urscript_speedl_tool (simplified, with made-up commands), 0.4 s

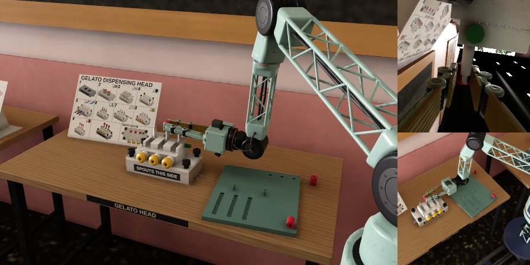R -95 581 1398, -93 -4 38, -38 0 -93, 24. Base. Camera 765, 1 40 92, 100 -2 0

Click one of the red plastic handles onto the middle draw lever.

speedl(in_tool([0.000, 0.000, 0.000, 0.00, 0.00, 0.00]), a=5)
rq_move(199)
set_base([0.000, 0.000, 0.000])
